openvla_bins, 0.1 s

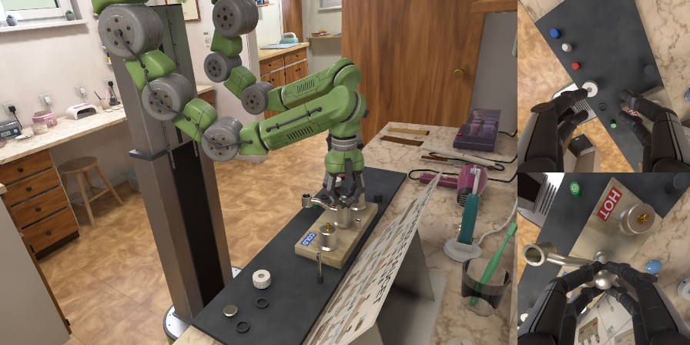R 222 72 893, 10 89 43, 99 -10 -4, 1, tips 19 -8 145, 18 9 146, -18 7 145, -18 -7 145. L 274 -54 1091, 11 89 43, 42 36 -83, 46, tips 19 31 147, 18 -31 147, -18 -31 147, -18 31 147. Base. Camera 593, -10 -90 -43

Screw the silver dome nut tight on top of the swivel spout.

128 128 128 132 163 145 0 128 128 128 128 128 128 128 128 128 128 128 128 128 128 128 128 128 128 93 128 128 128 128 128 128 128 128 128 128 128 128 128 128 128
